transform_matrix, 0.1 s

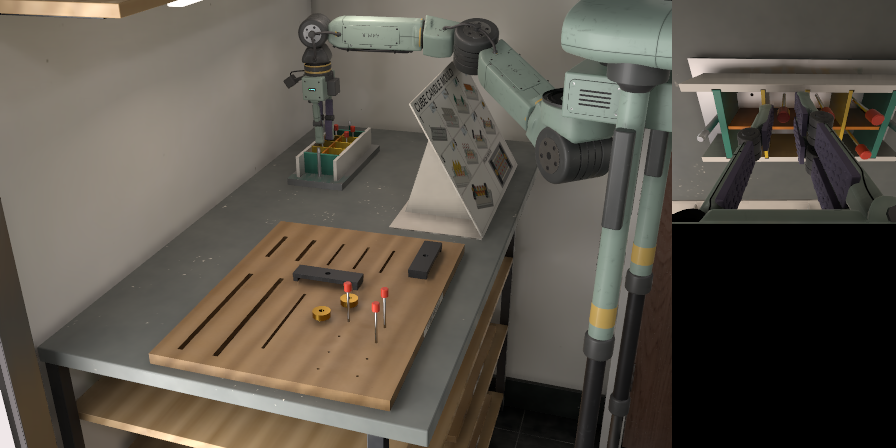R 851 -69 91, -1 -2 -100, 23 -97 1, 20. Base. Camera -190 1414 690, 51 -75 -42, -83 -55 -3
matrix: 0.974 0.226 -0.015 0.851 0.226 -0.974 -0.017 -0.069 -0.018 0.014 -1.000 0.091; gripper: 0.020
base: 0.000 0.000 0.000

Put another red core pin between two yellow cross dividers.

matrix: 0.974 0.226 -0.014 0.852 0.226 -0.974 -0.017 -0.069 -0.018 0.014 -1.000 0.091
